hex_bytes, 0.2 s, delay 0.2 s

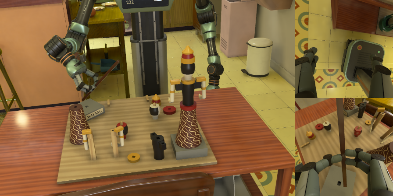R -250 593 1238, 63 70 -33, -45 0 -89, 4, tips 0 -12 129, 12 9 130, -12 9 130. L 307 993 1707, -13 95 -29, -97 -19 -16, 126, tips 0 75 145, 12 -74 147, -12 -74 147. Base. Camera 1571, -3 46 89, 100 6 0

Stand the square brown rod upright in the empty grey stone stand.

800807806800800800FFF8008008008008008008008008008048008028008008000008008008008008008008008008007FD8007B3
